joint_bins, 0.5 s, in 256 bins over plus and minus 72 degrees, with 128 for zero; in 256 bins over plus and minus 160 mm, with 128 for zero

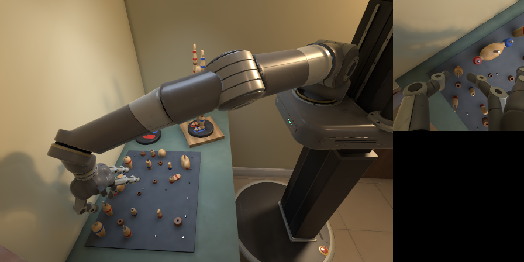R joints -40 78 -46 52 24 68 113, 779 232 101, 13 -11 -99, -60 -80 0, 36, tips 0 -31 176, 30 124 157, 0 29 178, -30 125 157. Torso joints 822. Base. Camera 432 596 692, 4 -77 -63, -100 -2 -4

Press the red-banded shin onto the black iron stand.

129 133 129 126 130 125 130 40 128 134 128 128 128 128 128 123 128 128 128 128 128 128 128 128
